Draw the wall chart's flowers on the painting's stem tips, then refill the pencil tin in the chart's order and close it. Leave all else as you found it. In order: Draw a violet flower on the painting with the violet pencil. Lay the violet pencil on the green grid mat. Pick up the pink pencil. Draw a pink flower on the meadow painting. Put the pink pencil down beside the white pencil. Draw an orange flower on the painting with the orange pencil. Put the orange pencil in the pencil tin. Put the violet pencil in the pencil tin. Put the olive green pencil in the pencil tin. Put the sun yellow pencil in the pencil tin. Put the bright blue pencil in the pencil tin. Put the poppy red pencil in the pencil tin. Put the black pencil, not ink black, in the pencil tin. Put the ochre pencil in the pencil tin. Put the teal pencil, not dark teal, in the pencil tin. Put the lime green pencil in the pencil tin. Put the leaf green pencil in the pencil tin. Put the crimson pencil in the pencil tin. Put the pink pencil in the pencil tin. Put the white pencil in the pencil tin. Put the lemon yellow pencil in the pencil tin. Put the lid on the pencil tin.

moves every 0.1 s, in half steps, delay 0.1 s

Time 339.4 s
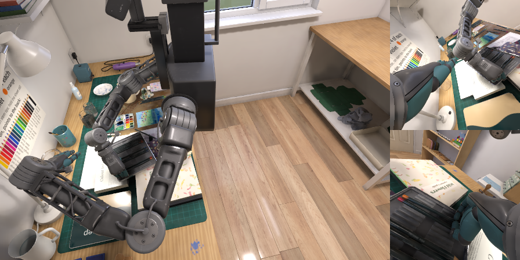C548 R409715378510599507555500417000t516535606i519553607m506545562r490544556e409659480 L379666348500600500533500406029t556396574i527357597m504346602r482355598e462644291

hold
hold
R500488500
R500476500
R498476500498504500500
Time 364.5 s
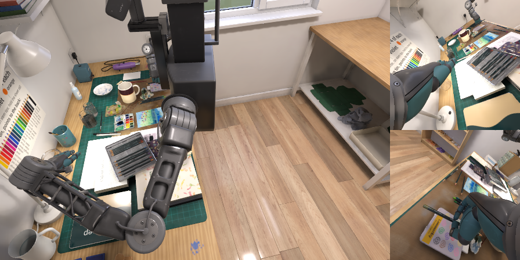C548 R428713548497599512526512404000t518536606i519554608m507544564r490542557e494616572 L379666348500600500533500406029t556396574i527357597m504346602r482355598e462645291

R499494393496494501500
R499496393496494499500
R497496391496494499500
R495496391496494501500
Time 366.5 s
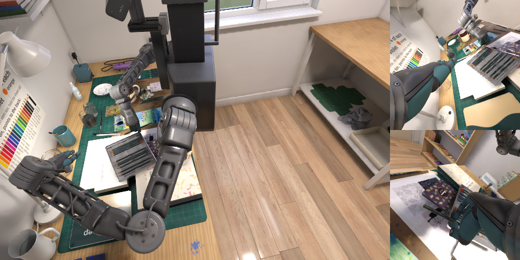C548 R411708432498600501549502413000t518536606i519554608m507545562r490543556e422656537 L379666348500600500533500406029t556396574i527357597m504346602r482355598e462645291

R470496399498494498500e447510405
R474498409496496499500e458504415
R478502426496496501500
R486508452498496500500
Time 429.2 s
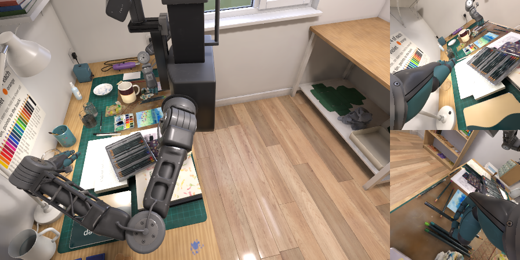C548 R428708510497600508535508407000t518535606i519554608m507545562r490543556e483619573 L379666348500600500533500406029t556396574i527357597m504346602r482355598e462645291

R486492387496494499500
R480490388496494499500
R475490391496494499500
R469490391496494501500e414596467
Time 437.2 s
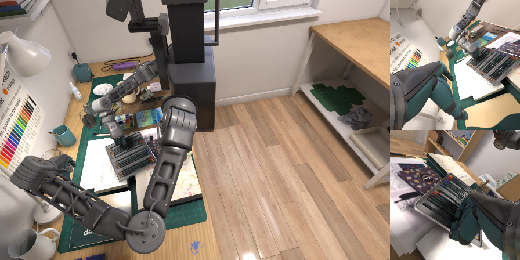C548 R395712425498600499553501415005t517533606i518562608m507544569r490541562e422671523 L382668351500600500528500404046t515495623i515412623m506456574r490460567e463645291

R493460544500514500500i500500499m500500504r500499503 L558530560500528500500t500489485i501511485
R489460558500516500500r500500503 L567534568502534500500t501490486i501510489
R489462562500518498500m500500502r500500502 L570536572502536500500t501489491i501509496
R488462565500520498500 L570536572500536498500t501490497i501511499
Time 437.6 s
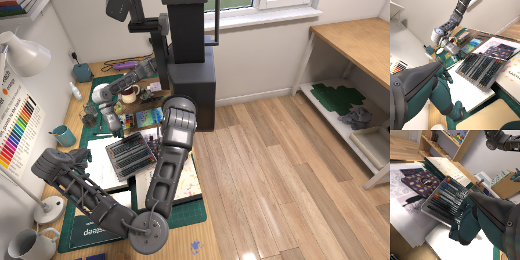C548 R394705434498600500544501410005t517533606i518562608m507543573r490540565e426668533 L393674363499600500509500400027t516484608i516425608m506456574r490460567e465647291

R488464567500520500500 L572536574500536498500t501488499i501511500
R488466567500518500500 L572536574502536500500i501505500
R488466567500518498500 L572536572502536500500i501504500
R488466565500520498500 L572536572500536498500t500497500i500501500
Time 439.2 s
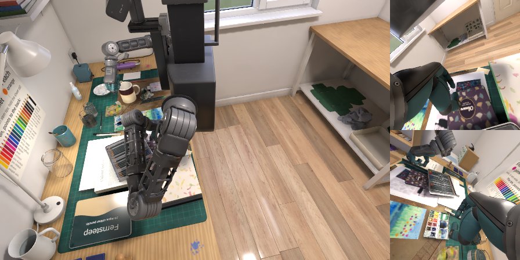C548 R384676491499600500488500401005t517533606i518562607m507543574r490540566e456642568 L454705424500600499418499443004t517468606i518439608m506457574r490460566e444690334

R486468567500520500500 L572536570502536498500
R486470567500520498500 L572538570500536498500
R488472565500520498500 L567536566500534500500
R491476558500518500500 L558532560502528500500
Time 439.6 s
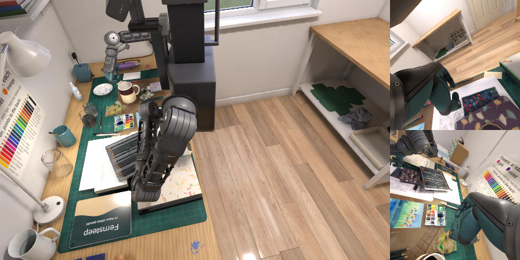C548 R381670505500600499474499404005t517533606i518562607m507543574r490540566e463636571 L469713439500600499406500467005t517468607i518438608m506457574r490460566e442696354

R493484546500514500500 L546528546502522500500
R494496527500508500500 L528524526500514500500
R496504513 L514518512500508500500
L505510503
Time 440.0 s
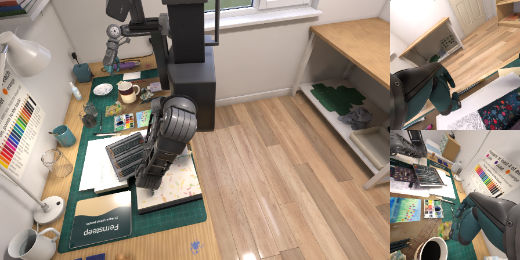C548 R380667513500600499465499406005t517533606i518562607m507543574r490540566e466633572 L477719448500600499402500481005t517468607i518438608m506457574r490460566e443697363

hold
hold
hold
L500502502
L501506506
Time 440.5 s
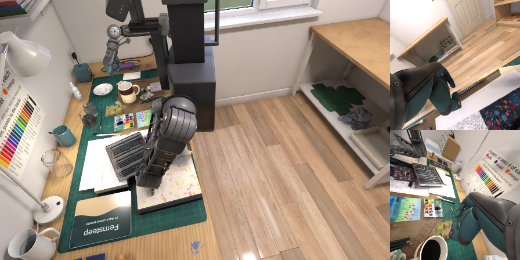C548 R380668513500600499466499406005t517533606i518562607m507543574r490540566e466633572 L478719448500600500402500481005t517468607i518438608m506457574r490460566e443697363

L501510508
L501510508
L501508506
L501508506500498500500
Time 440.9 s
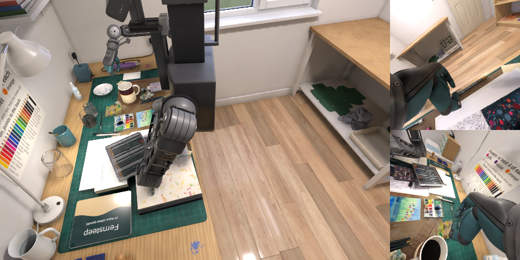C548 R380668513500600499466499406005t517533606i518562607m507543574r490540566e466633572 L478721449500600500402500481005t517468607i518438608m506457574r490460566e443698364

L501510504
L501510504
L501508504
L501508504
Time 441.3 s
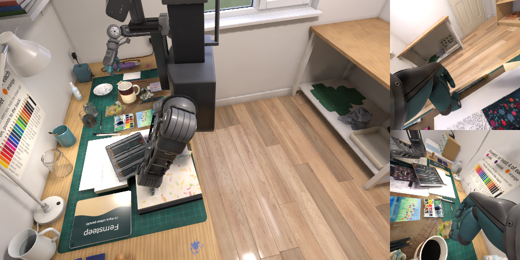C548 R380668513500600499466499406005t517533606i518562607m507543574r490540566e466633572 L478723450500600500402500480005t517468607i518438608m506457574r490460566e444698364

L500510502
L500510500
L500512498
L500512498
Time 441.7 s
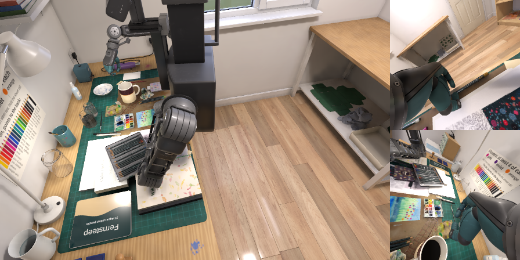C548 R380668513500600499466499406005t517533606i518562607m507543574r490540566e466633572 L478725451500600500402500480005t517468607i518438608m506457574r490460566e444698364

L500510500
L500510500
L500510500
L500512500
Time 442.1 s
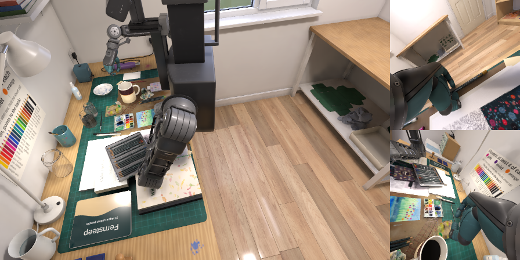C548 R380668513500600499466499406005t517533606i518562607m507543574r490540566e466633572 L478727451500600500402500480004t517467606i518438608m506457574r490460566e445698363

L502498500
Lt500501502
Lt500501501
hold
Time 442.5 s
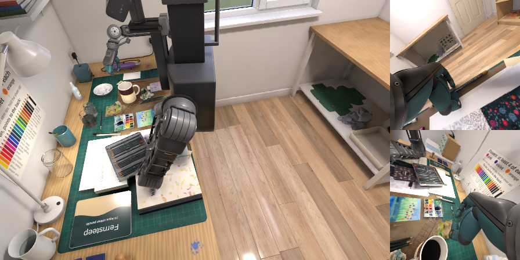C548 R380668513500600499466499406005t517533606i518562607m507543574r490540566e466633572 L478727450500600500402500480005t517468606i518438608m506457574r490460566e444698363

hold
hold
L498502500t500495500i500505500
hold
L498504500i500505500
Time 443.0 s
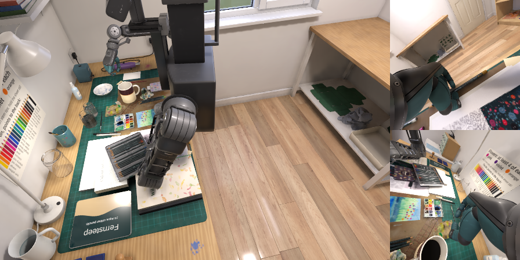C548 R380668513500600499466499406005t517533606i518562607m507543574r490540566e466633572 L478727451500600500402500480000t517464606i518442608m506457574r490460566e444698363

Li501505500
L500502500t500504500i500501499
Lt500501499i500502498r500500499
Lt501498498i501504497m500500497r500500497
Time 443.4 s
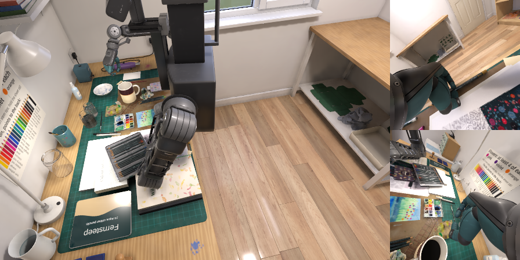C548 R380668513500600499466499406005t517533606i518562607m507543574r490540566e466633572 L478727451500600500402500480000t517465605i519444608m506457574r490460566e444698363

Lt501496498i501505497
L500498498m500500497r500500497
L495486497502498500500t500496499i501506497m500500497r500500497
L491472495502494500500i501505498m500500497r500500497
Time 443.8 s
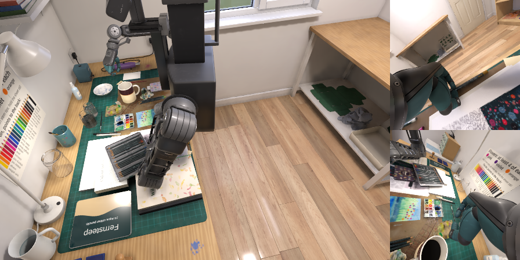C548 R380668513500600499466499406005t517533606i518562607m507543574r490540566e466633572 L477726450500600500402500479000t518464605i519446607m506457569r490460561e444698363

L478468489500484500500m500500497r500500497
L465472483500474500500t501495498i501505498m500500497r500499497
L454478475500466500500m500500497r500499497
L451480473500464500500m500500497
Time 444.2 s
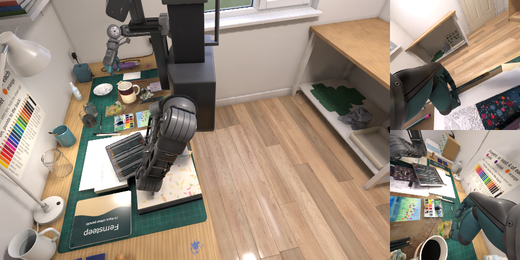C548 R380668513500600499466499406005t517533606i518562607m507543574r490540566e466633572 L471720447500600501407500463000t518463605i519446607m506456566r490459558e444697356

L449484473500462500500
L449486473500462500500m500499498r500499499
L449486473500462502500
L451488473500464502500
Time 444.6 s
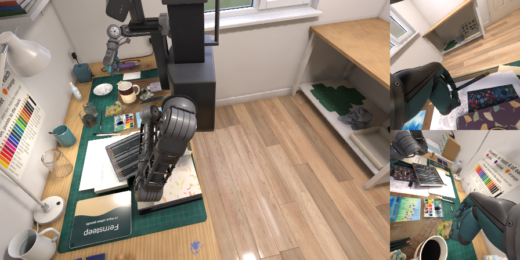C548 R380668513500600499466499406005t517533606i518562607m507543574r490540566e466633572 L460717441500600501421500439000t518464605i519446607m506456563r490458557e446695344

L451488473500464500500
L449488473500462500500e522492456
L449488473500462500500
L449490473500462500500
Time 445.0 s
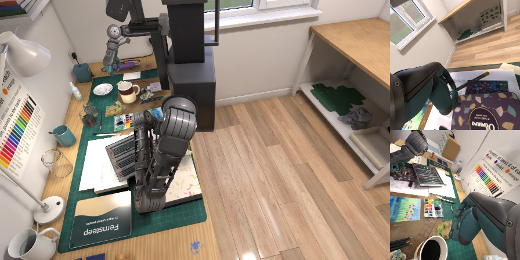C548 R380668513500600499466499406005t517533606i518562607m507543574r490540566e466633572 L449714435500600501440500420000t518464605i519446607m506455563r490458556e449693334

L449488473498462502500
L449488473498462502500
L450488475500464500500
L449488473500464500500
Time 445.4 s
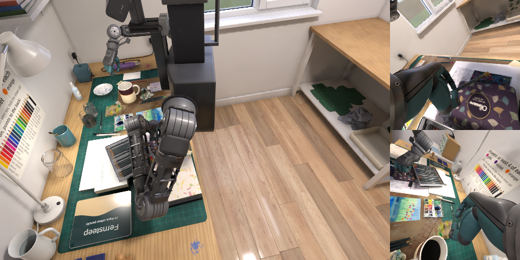C548 R380668513500600499466499406005t517533606i518562607m507543574r490540566e466633572 L439712430499600500464500407000t518464605i519446607m506455563r490458556e452689326

L449488473500462502500
L449490473500462502500
L449490473500462500500
L449488473500462500500
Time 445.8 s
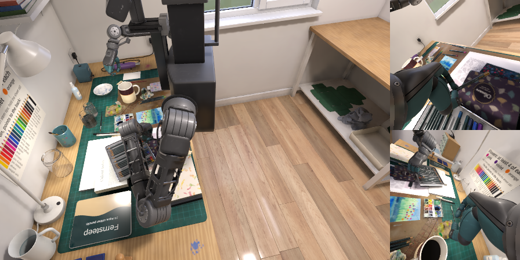C548 R380668513500600499466499406005t517533606i518562607m507543574r490540566e466633572 L426709423499600500495500400000t518464605i519446607m506455563r490458556e455687320

L449488473500464502500
L449488473498464502500
L449490473498462500500
L449490473500462500500
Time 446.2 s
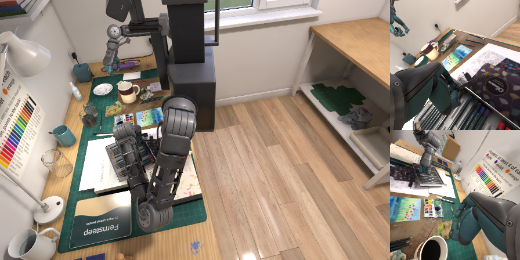C548 R380668513500600499466499406005t517533606i518562607m507543574r490540566e466633572 L417707419498600500519500402000t518464605i519446607m506455563r490458556e457685317

L449490473500462502500e512500496
L451490473498464502500
L456494478498468500500
L463498482500472500500
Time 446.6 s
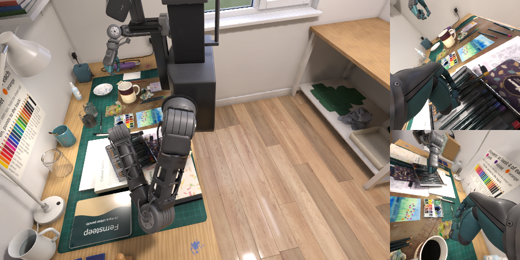C548 R380668513500600499466499406005t517533606i518562607m507543574r490540566e466633572 L407705413498600499543500410000t518464605i519446607m506455563r490458556e459684317

L474504488500482500500
L487508492500490502500
hold
L500504498498498500500
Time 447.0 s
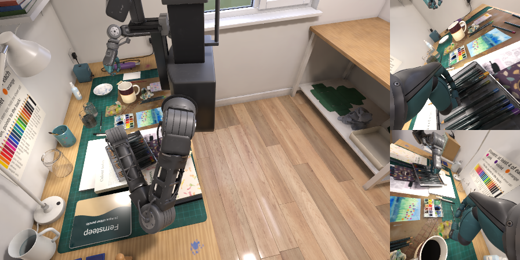C548 R380668513500600499466499406005t517533606i518562607m507543574r490540566e466633572 L403706411498600499552500414000t518464605i519446607m506455563r490458556e460685316

hold
L500500502500500500500
L500500502
L498504500
L496508501500502500500
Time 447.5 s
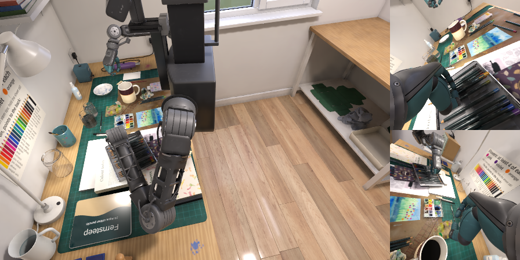C548 R380668513500600499466499406005t517533606i518562607m507543574r490540566e466633572 L403706411498600499552500415000t518464605i519446607m506455563r490458556e459685317

L496510503
L496510503
L496510503502500500500
L498510502
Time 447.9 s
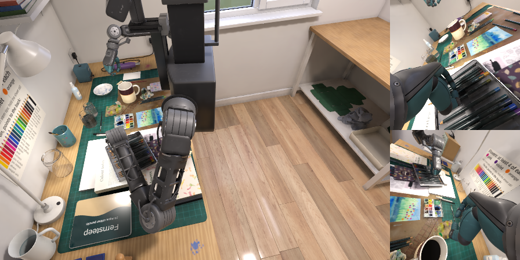C548 R380668513500600499466499406005t517533606i518562607m507543574r490540566e466633572 L402709412498600499551500414000t518464605i519446607m506455563r490458556e460685317

L498510500
L498512500500502500500
L498512500
L498510500
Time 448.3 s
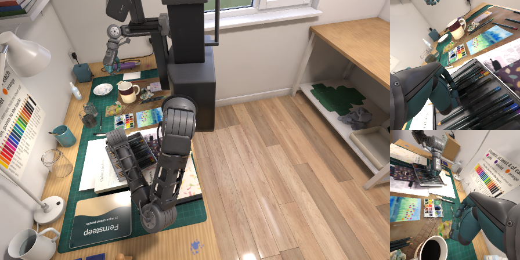C548 R380668513500600499466499406005t517533606i518562607m507543574r490540566e466633572 L402711412498600500551500414000t518464605i519446607m506455563r490458556e460686317

L498508500
L500508502
L500508502
L500506500
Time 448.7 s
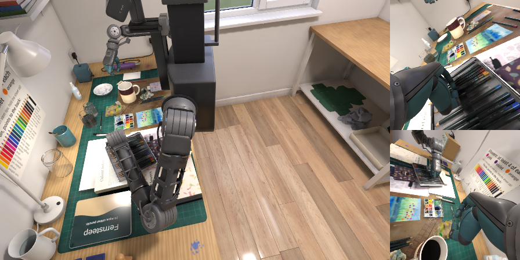C548 R380668513500600499466499406005t517533606i518562607m507543574r490540566e466633572 L402712412498600500551500414000t518464605i519446607m506455563r490458556e461686317

L500506500
L500508500
L502508500
L502506500
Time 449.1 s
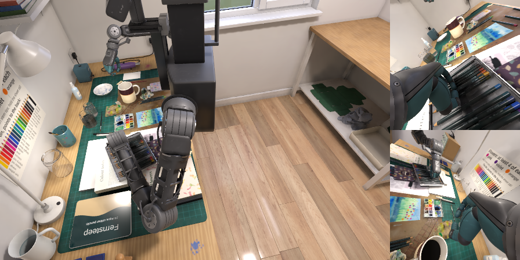C548 R380668513500600499466499406005t517533606i518562607m507543574r490540566e466633572 L402714412498600500551501414000t518464605i519446607m506455563r490458556e461686317

L500506500
L500508500
L500500500
hold
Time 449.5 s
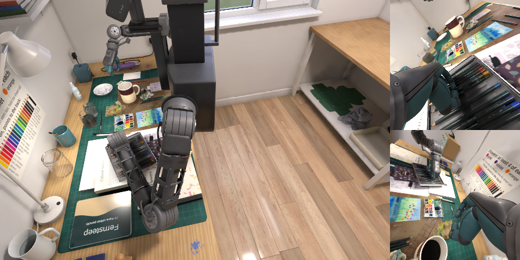C548 R380668513500600499466499406005t517533606i518562607m507543574r490540566e466633572 L402715412498600500551501414000t518464605i519446607m506455563r490458556e462686317

hold
hold
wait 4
L500498500
hold
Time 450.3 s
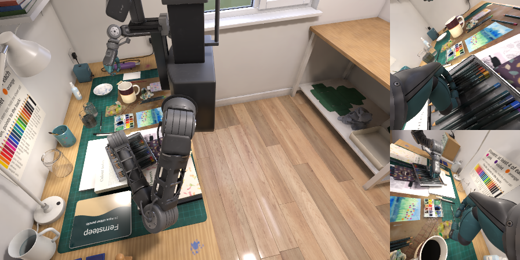C548 R380668513500600499466499406005t517533606i518562607m507543574r490540566e466633572 L402715412498600500551500414000t518464605i519446607m506455563r490458556e461686317

hold
hold
Lt500497499i500503499
Lt501500500i500501500
Lt500502500i500498500
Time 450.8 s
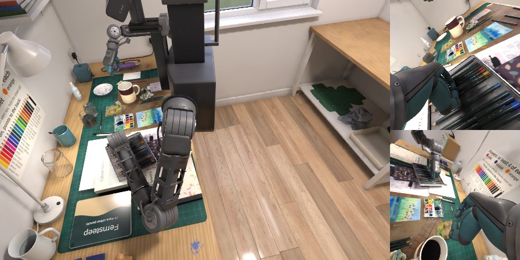C548 R380668513500600499466499406005t517533606i518562607m507543574r490540566e466633572 L402714412498600500551500414000t518464606i519446608m506455563r490458556e461686317

Lt500505501i500496499
Lt500504500i500496499
Lt500502500i500495500m500501502r500501502
Li499496501m500501506r500501505
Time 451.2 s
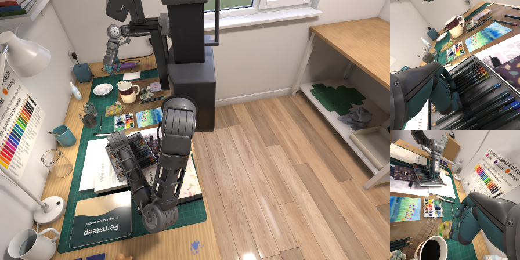C548 R380668513500600499466499406005t517533606i518562607m507543574r490540566e466633572 L402714412498600500551501414005t518468606i519441607m506456564r490458557e461686317

Lr500501505
Lm500500506r500501506
Lm500500505r500501505
Lm500500504
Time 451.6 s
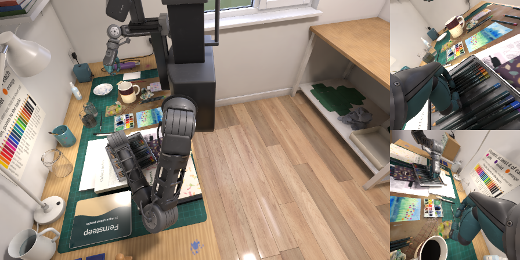C548 R380668513500600499466499406005t517533606i518562607m507543574r490540566e466633572 L402714412498600500551501414005t518468606i518438608m506457571r490460564e461686317

hold
Lm500500502
R504504499500498500500t499488501i498512500 L500492498
R512514500500494500500t498482507i497522509 L497476494
R524528500498490500500t498481513i498521514 L491458479500502500500
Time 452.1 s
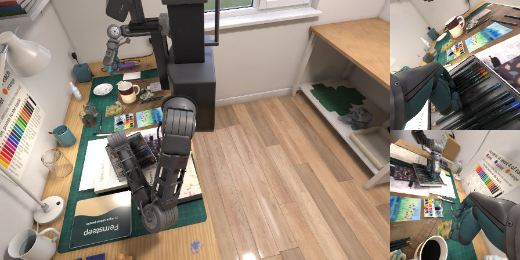C548 R380668513500600499467499406015t517526607i517569608m507543574r490540566e467632572 L402713412498600500551500414005t518468606i518438608m506457574r490460566e461686317

R536540498496484501500t497485512 L483446454500504498500
R546550497496478501500i500506505 L475438431500506498500
R550556496496476501500t500495502 L469436418500506500500
R554560498496476501500 L466436414500506500500
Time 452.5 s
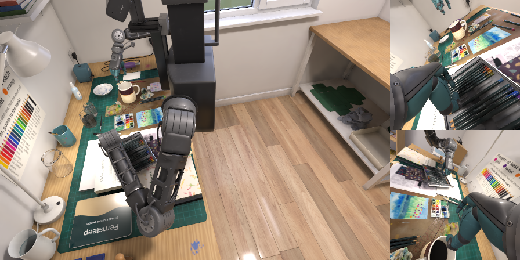C548 R388677513500600497479497402043t514507620i515588622m507543574r490540566e473628573 L398702401499600499548500412005t518468606i518438608m506457574r490460566e459676308

R555560500496476501500 L466436412502506498500
R554560498496476501500t501499501 L466438412502508498500
R552560498496474501500 L466438410500508500500e509452468
R552560498496474501500 L466440410500508500500
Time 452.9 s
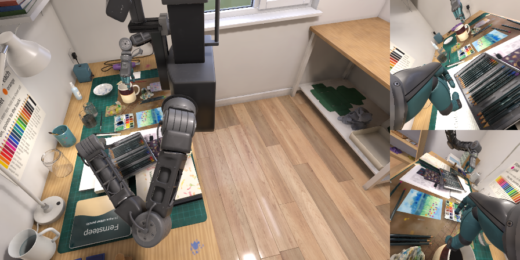C548 R401691512500600493499493400045t515506621i515589622m507543574r490540566e477624574 L390687380499600500542500409005t518468606i518438608m506457574r490460566e461664299

R553560500496476499500t499500500 L466442410500506498500
R554560498496476499500 L466440410500506498500
R552560498496476499500 L466440410500508498500
R548556499496478499500 L469446416500508500500
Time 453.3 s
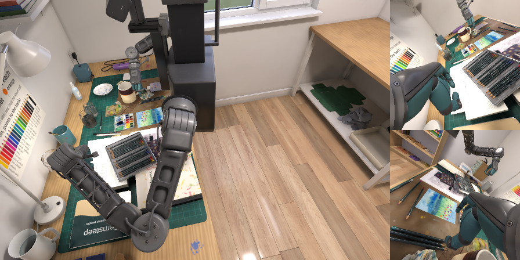C548 R411703512501600491515490402045t514506621i515589622m507543574r490540566e478624574 L384675364500600500538500408005t518468606i518438608m506457574r490460566e461656295

R540550500496480499500t499500500 L472456427500506500500
R530540499498486500500 L481470444498504498500
R518530499500492500500 L488488463
R506518501 L493500481
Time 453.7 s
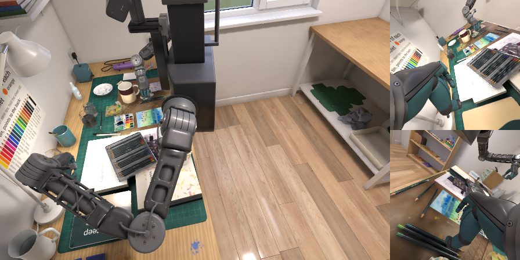C548 R419713511503599488527488405045t514506621i515589622m507543574r490540566e478626574 L379667349501600500534500406005t518468606i518438608m506457574r490460566e460653294

R502508502 L497504494500502500500
hold
hold
L500500500
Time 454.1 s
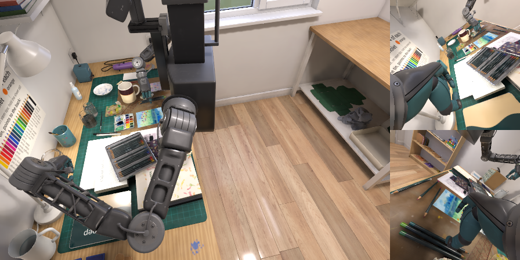C548 R419714511503599489528488405045t513506621i515589622m507543574r490540566e477627574 L378668348501600500533500406005t518468606i518438608m506457574r490460566e460653294

R502506498500498500500
R505518495500496498500
R509526495500494498500
R509526495
R506520497500496500500
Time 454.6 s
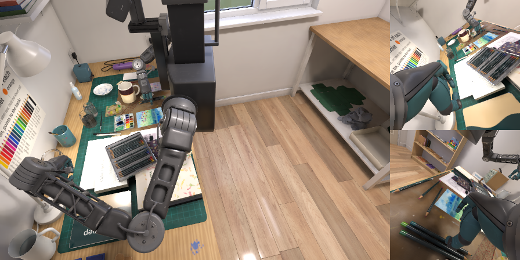C548 R421718510504599489531488406045t513506621i515589622m507543574r490540566e476630573 L378668348501600500533500406005t518468606i518438608m506457574r490460566e460653294

R502514500
R500512498
R501510496
R503508493
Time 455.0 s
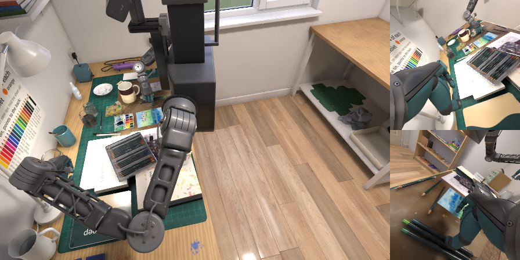C548 R421721510504599488532488406045t513506621i515589622m507543574r490540566e475632573 L378668348501600500533500406005t518468606i518438608m506457574r490460566e460653294

R505508491
R506508487
R507508483
R506504485
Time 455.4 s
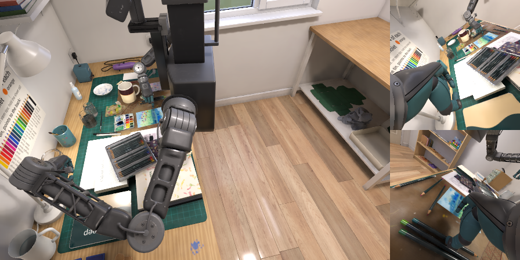C548 R422722508504599489532488406045t513506621i515589622m507543574r490540566e475633573 L378668348501600500533500406005t518468606i518438608m506457574r490460566e460653294

R501496494
R498488502
R497478505
R499478504
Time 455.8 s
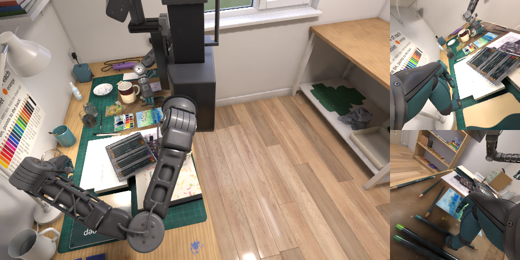C548 R422721507504599489532488406045t513506621i515589622m507543574r490540566e476631573 L378668348501600500533500406005t518468606i518438608m506457574r490460566e460653294

hold
hold
hold
R500494500t502505495i501489487
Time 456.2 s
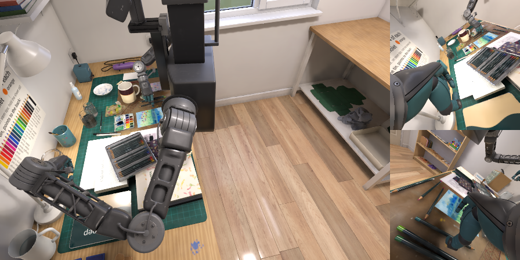C548 R422718508504599489532488406045t513506621i515589622m507543574r490540566e476630573 L378668348501600500533500406005t518468606i518438608m506457574r490460566e460653294

R498488502t503512485i501488485
R497488505505500503500t502511486i501490488
R495492507511500504500t501509491i501491497
R493496509513500504500t501508497i501488500
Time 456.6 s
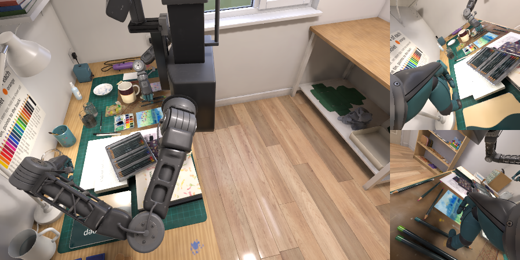C548 R421716509503600492532492406025t516519607i516573608m507543574r490540566e477628573 L378668348501600500533500406005t518468606i518438608m506457574r490460566e460653294

R493500509513500504500t501511499i501489500
R494504511515500506500t501509500i501495500
R494506511515500506500i501497500
R493506509515500504500i500499500
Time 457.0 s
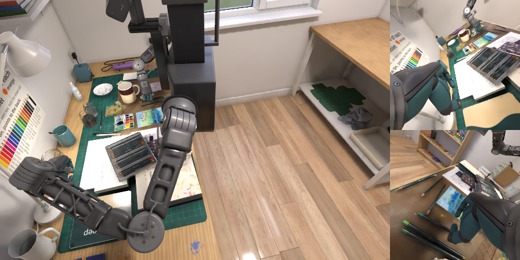C548 R420717511499600502532503405009t517530607i518563608m507543574r490540566e477628573 L378668348501600500533500406005t518468606i518438608m506457574r490460566e460653294

R495506509513500504500t500496499i501496498m500500499
R495506509511502504500t500499500i500499500m499500500
R497506509511502504500t500500499i500499500
R497506505t500504499i500498499m500500498r500500499
